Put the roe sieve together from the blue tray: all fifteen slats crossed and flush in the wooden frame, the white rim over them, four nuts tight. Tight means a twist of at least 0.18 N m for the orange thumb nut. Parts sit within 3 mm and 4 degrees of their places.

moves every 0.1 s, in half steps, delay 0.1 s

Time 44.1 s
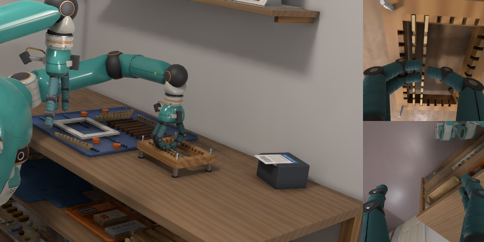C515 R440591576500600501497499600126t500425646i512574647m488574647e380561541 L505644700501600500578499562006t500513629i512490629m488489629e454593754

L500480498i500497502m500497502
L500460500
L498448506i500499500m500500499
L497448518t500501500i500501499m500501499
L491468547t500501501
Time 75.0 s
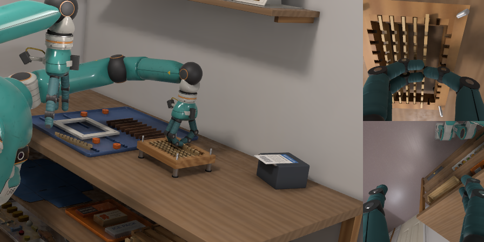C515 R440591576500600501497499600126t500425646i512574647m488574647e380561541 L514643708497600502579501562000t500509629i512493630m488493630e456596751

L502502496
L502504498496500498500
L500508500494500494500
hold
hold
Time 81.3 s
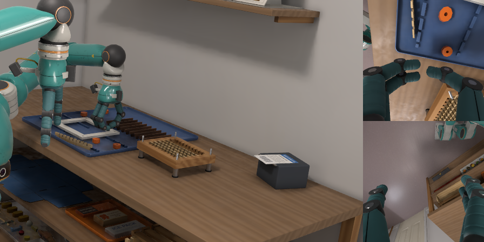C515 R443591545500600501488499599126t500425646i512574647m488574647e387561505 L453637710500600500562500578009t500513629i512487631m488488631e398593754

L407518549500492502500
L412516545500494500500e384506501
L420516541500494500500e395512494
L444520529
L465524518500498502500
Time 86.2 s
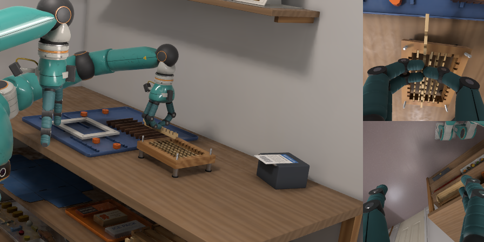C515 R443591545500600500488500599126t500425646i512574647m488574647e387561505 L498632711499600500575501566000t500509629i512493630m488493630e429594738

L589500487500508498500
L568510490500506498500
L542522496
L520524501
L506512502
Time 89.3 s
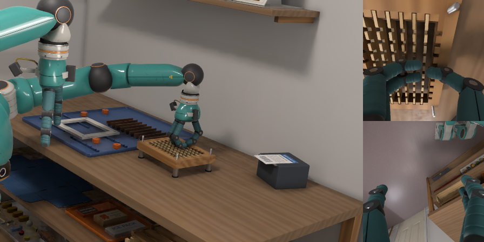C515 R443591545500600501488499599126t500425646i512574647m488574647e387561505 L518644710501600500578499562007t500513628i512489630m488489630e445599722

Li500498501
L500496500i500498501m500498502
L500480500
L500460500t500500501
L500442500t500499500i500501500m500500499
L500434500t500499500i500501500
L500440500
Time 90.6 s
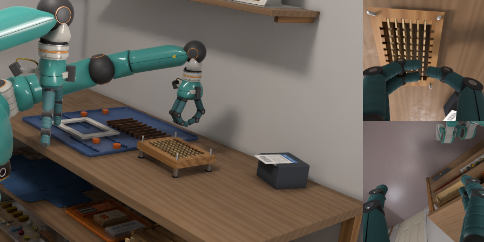C515 R443591545500600500488499599126t500425646i512574647m488574647e387561505 L518626710501600500578499562009t500513629i512488630m488487630e446591715

B510503505
B524506514
B537509521
B542511524
B538510522
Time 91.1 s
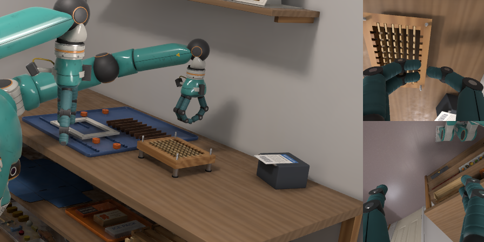C515 R454591551500600501484499599126t500425646i512574647m488574647e400561510 L522626719502600500576499565008t500513629i512488630m488487630e451590722

B524506514
Li500499500
hold
hold
hold
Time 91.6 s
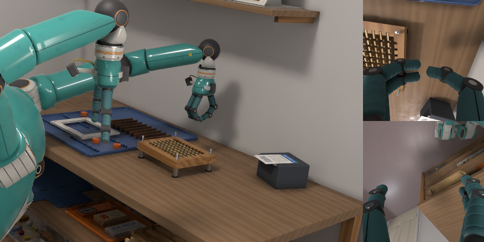C515 R468591560499600500480499598126t500425646i512574647m488574647e415561516 L529626730501600500573499568009t500513629i512488630m488487630e457591730

hold
hold
hold
hold
hold
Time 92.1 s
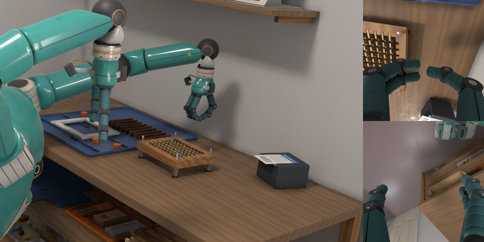C515 R468591560500600500480499598126t500425646i512574647m488574647e415561516 L529626730501600500573499568009t500513629i512487630m488487630e457591730

L488506509498516502500
L473512518498536504500
L460520528496554504500
L452524535496566506500
L446524537496572508500
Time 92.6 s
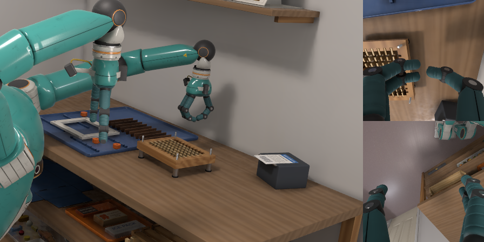C515 R468591560500600501480499598126t500425646i512574647m488574647e415561516 L523629734499600499588502548009t500513629i512487630m488487630e453592737

L446524535498576508500
L444526537498576508500
L444526537500576508500
L446526535502576508500
L444526535502576508500
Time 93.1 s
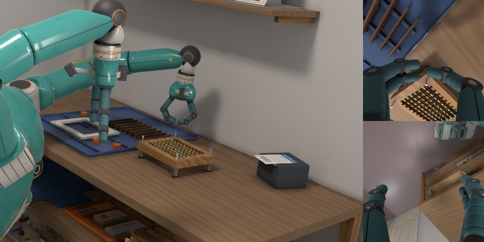C515 R468591560500600501480499598126t500425646i512574647m488574647e415561516 L508636744492600502598509480009t500513629i512487630m488487630e441596750

L448524535502572508500
L454524531504566508500
L469526520502544506500
L485524511500520502500
L494516504500506500500
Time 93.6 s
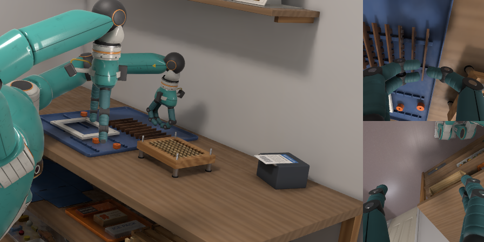C515 R468591560500600501480499598126t500425646i512574647m488574647e415561516 L496643752489599511568516428009t500513629i512487630m488487630e429598758

hold
hold
hold
L502518502
L504538502
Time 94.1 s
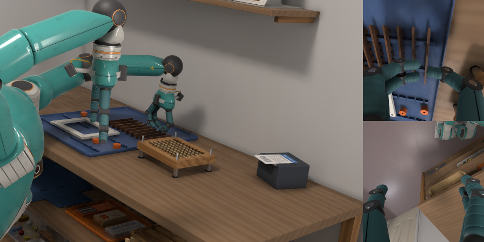C515 R468591560500600500480499598126t500425646i512574647m488574647e415561516 L495645753490599512566516426009t500513629i512487630m488487630e428599759

L504542502e498508502
L502534502e498506502
L500518500e496504502
hold
hold
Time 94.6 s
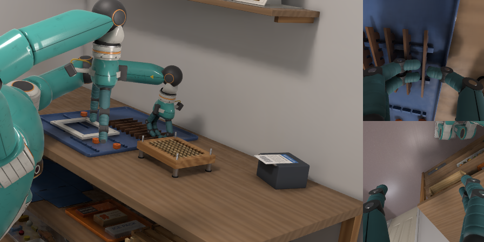C515 R468591560500600500480499598126t500425646i512574647m488574647e415561516 L495653753490599512566516426009t500513629i512487630m488487630e428601759

Lt500496500i500504500m500504500
Lt500495500
Li500504500m500504500
Lt500496500i500505500m500505500
Lt500501500i500501500m500501500
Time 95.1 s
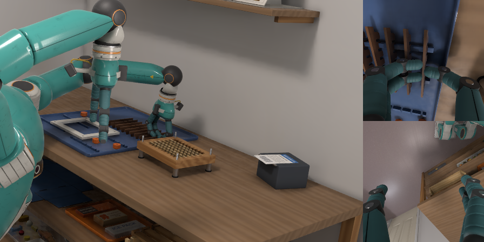C515 R468591560500600500480499598126t500425646i512574647m488574647e415561516 L495653753490599512566516426001t500509629i512491630m488491630e428601759

Lt500494496i500505497m500505497
Lt500487490i500510493m500510493
Lt500482486i500514490m500514490
Li500513491m500513491
Lt500482486i500514492m500514492
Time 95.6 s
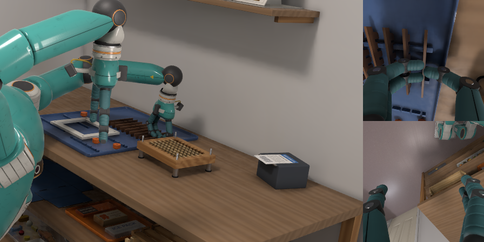C515 R468591560500600500480499598126t500425646i512574647m488574647e415561516 L496653753490599511566515426000t500509629i512493629m488493629e428601759

hold
hold
L500480502
L500460502
L498446502
L500442500
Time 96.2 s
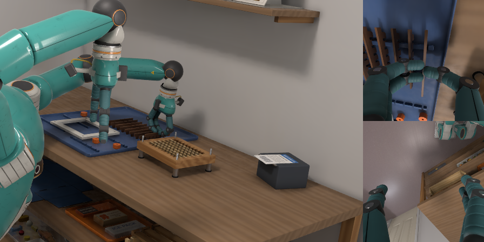C515 R468591560500600500480499598126t500425646i512574647m488574647e415561516 L495648753489599512566516427000t500508629i512493630m488493630e428600759

L500440498
L502442494
L505454478498500498500
L508466457496502496500e505478490
L510482431494504496500e507476488
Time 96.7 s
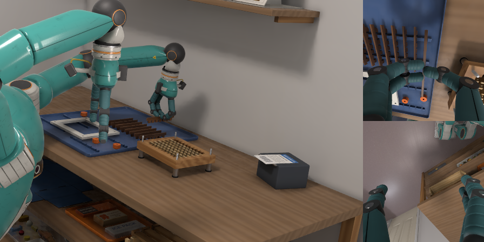C515 R468591560500600500480499598126t500425646i512574647m488574647e415561516 L496633750491599510566514426000t500508629i512493630m488493630e430595757

L513494411492504494500e513486487
L516500401492504492500e517494487
L516500399492504492500
L513500409490506493500
L512504425490506493500
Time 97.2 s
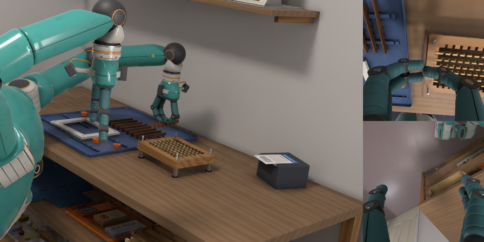C515 R468591560500600500480500598126t500425646i512574647m488574647e415561516 L500632725497600504563505423000t500508629i512493630m488493630e435592753

L507516448
L504526472
L501520490
hold
hold
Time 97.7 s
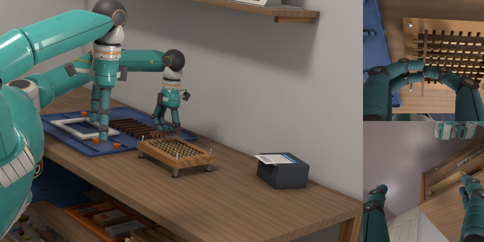C515 R468591560500600500480499598126t500425646i512574647m488574647e415561516 L501636715500600500562500421000t500508629i512493630m488493630e438593751

hold
L502516502504500494500
L502530502507500488500
L500530502506500492500
L500520500
L500512500
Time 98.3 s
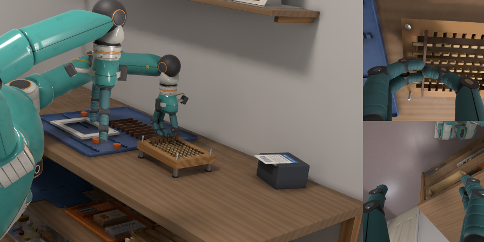C515 R468591560500600500480499598126t500425646i512574647m488574647e415561516 L502640715505600504562500421000t500508629i512493630m488493630e436595753

L500506498
L498504498498500502500
L500504500496500504500
L502510500494500506500
L500514500494500506500
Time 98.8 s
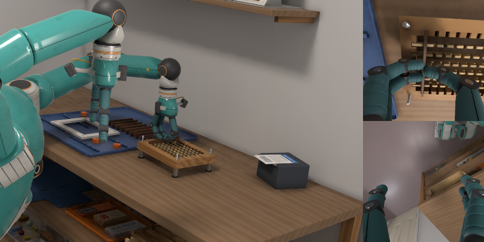C515 R468591560500600500480499598126t500425646i512574647m488574647e415561516 L502642715504600502562500421000t500508629i512493630m488493630e437596753

hold
hold
L500510500500500504500t500486489i500511494m500511494
Lt500495497i500504498m500504498
Lt500501500i500499500m500499500
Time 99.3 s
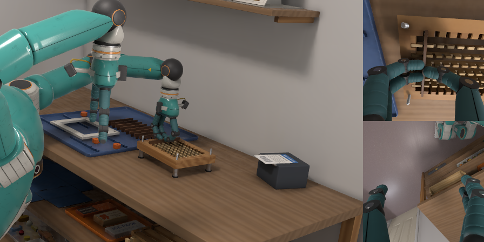C515 R468591560500600500480499598126t500425646i512574647m488574647e415561516 L502643715501600500562499422000t500508629i512493630m488493630e437596753

Lt500502500i500498500m500498500
Lt500504500i500496500m500496500
Li500497500
Lt500503500m500497500
Lt500503501
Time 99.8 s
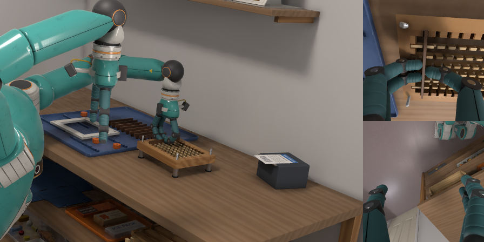C515 R468591560500600500480499598126t500425646i512574647m488574647e415561516 L502644715500600500562500422004t500511628i512490630m488490629e438597752

Lm500498501
Li500498501
L500500500
hold
L500496500t500501501
L500480500
L500460502
L498450506t500499500
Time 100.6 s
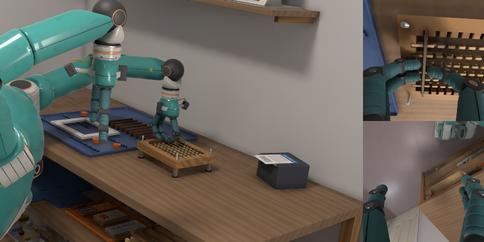C515 R468591560500600500480499598126t500425646i512574647m488574647e415561516 L501642715500600500562500421009t500514630i512488630m488488630e438596752

L497452514e494476496
L490472543504498502500
L482496571506498506500
L477512589508496508500
L477518595508496506500
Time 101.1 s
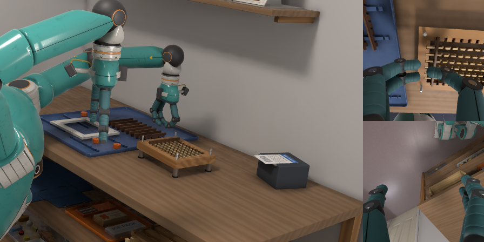C515 R468591560500600501480499598126t500425646i512574647m488574647e415561516 L499633724498600502563503422009t500513630i512488630m488488630e434592753

L477522595508496506500
L477526593508496508500
L479526589508498508500
L481524579506498506500
L485526555504498504500
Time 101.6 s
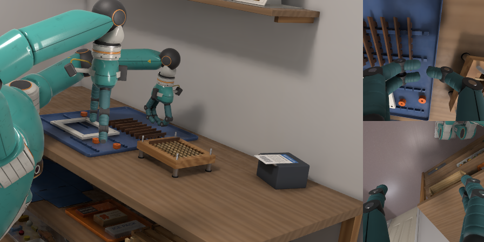C515 R468591560500600501480499598126t500425646i512574647m488574647e415561516 L493639750492599509565513425009t500513630i512488630m488488630e426595759

L492526533504498502500
L497516514
L500506504
hold
hold
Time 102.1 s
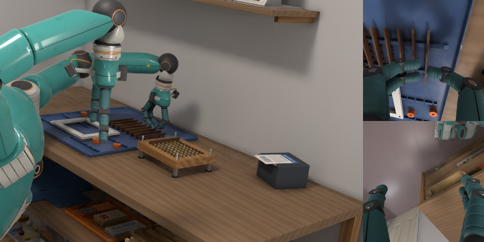C515 R468591560500600501480499598126t500425646i512574647m488574647e415561516 L491644759490599512565516426009t500513630i512488630m488488630e423597761

L500512498e496496500
L500524498
L500528498500498500500
L500530500
L500526500
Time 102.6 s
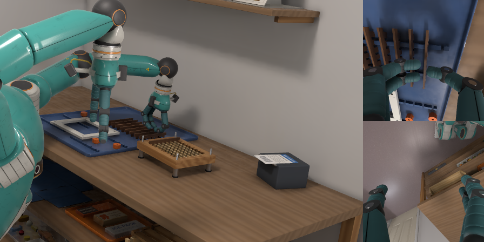C515 R468591560500600500480499598126t500425646i512574647m488574647e415561516 L491649758489599512566516426009t500513630i512488630m488488630e423598761

L498522500
L500512500
L500504500
hold
Lt500496500i500504500m500504500
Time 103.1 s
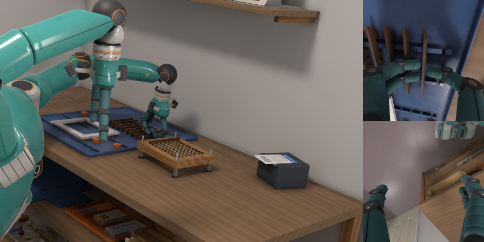C515 R468591560500600500480499598126t500425646i512574647m488574647e415561516 L491653758489599512566516427009t500513630i512488630m488488630e423599761

Lt500495500i500505500
Lm500505500
Lt500496500i500505500m500505500
Lt500498498i500502499m500502499
Lt500491493i500508495m500507495
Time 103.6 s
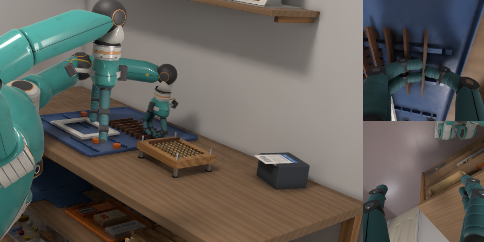C515 R468591560500600500480499598126t500425646i512574647m488574647e415561516 L491653758489599512566516427001t500510630i512492631m488491631e423599761

Lt500484487i500513491m500512491
Lt500483486i500514490m500514491
Lt500482487i500515491
Lm500514492
Lt500482486
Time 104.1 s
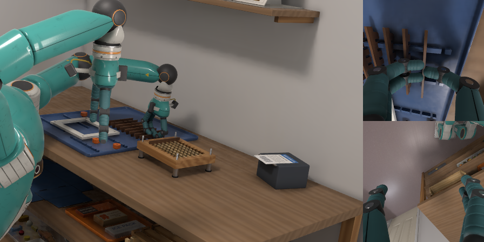C515 R468591560500600500480499598126t500425646i512574647m488574647e415561516 L491653758489599512566516427000t500508629i512493630m488493630e423599761

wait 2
L498480502
L500458500
L502444496
L505436486
L510432465498502498500
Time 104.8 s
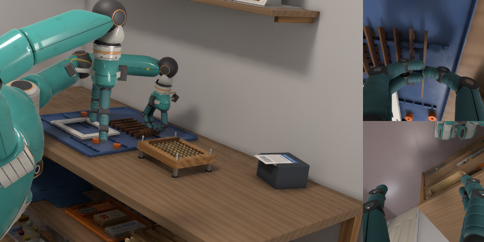C515 R468591560500600500480499598126t500425646i512574647m488574647e415561516 L491646758490599512566516427000t500509629i512493630m488493630e423597761

L517434443496502496500
L522454423494502496500
L527476406492504494500e531484478
L528492400492504492500
L528496398492504492500
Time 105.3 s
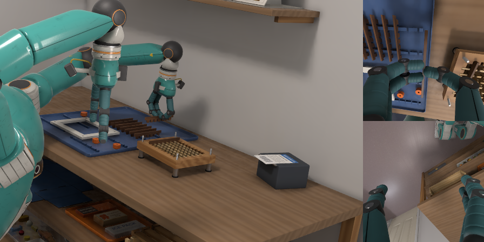C515 R468591560500600500480500598126t500425646i512574647m488574647e415561516 L496632741493599507565510425000t500509629i512493630m488493630e430592756

L528500400492504494500
L527504404492504494500
L520512425494504494500
L513520447
L508532473498502498500
